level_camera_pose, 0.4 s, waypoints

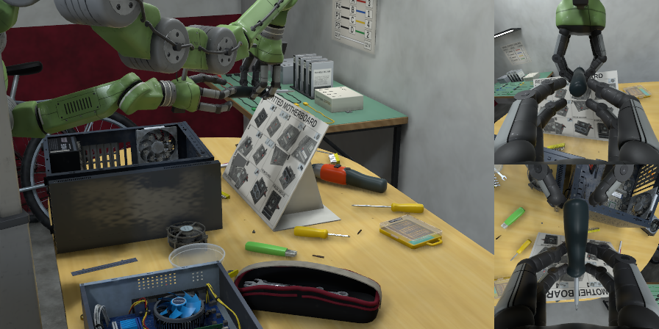R 15 421 1716, -24 96 13, -49 -24 84, 20, tips 19 -18 145, 18 19 145, -18 19 145, -18 -19 146. L -62 412 1672, 82 14 55, 51 24 -83, 30, tips 18 23 147, 18 -23 146, -18 -23 147, -18 23 147. Base. Camera 759, -1 34 94, 100 2 0
R504605679476596513451476584020t500500500i500500500m500500500r500500500 L484603668582514555551524417030t500500500i500500500m500500500r500500500 B500500500

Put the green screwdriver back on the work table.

R504605679476596513451476584005t500525488i500465481m500464481r500535481 L480602665582514555551524417031t500501500i500499501r500501501
